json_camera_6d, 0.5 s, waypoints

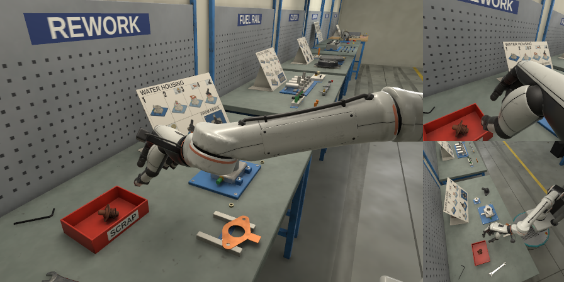R -178 75 683, -60 63 49, -9 -67 74, 22, tips 21 36 177, 22 98 178, 9 61 105, -14 58 93, -31 55 85. Base. Camera 1396, 0 -90 -43
{"arm": {"position": [-0.178, 0.075, 0.683], "rotation": [-0.792, -0.400, -0.461, -0.093, -0.667, 0.739], "gripper": 0.022, "thumb": [0.021, 0.036, 0.177], "index": [0.022, 0.098, 0.178], "middle": [0.009, 0.061, 0.105], "ring": [-0.014, 0.058, 0.093], "little": [-0.031, 0.055, 0.085]}, "base": [0.000, 0.000, 0.000]}

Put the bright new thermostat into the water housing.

{"arm": {"position": [0.007, 0.016, 0.745], "rotation": [-0.686, -0.696, -0.212, 0.283, -0.524, 0.803], "gripper": 0.022, "thumb": [0.022, 0.037, 0.177], "index": [0.021, 0.097, 0.178], "middle": [0.008, 0.062, 0.105], "ring": [-0.014, 0.058, 0.093], "little": [-0.030, 0.055, 0.085]}, "base": [0.000, 0.000, 0.000]}
